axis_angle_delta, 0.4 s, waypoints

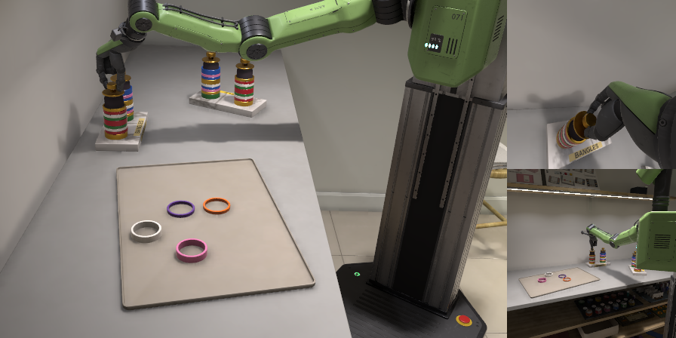R 495 -694 962, 0 0 -100, -3 -100 0, 12, tips 10 28 125, 20 65 126, 7 44 69, -10 42 62. Base. Camera 1400 349 1450, -74 -49 -47, -57 82 5

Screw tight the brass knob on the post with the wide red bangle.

position: 0.0 0.0 0.0; rotation: 0.04 -0.05 1.00 0.5; gripper: 1.3; thumb: 0.6 -0.2 -0.1; index: -0.6 0.4 0.0; middle: 0.0 0.0 -0.1; ring: 0.0 0.0 0.0
base: 0.0 0.0 0.0
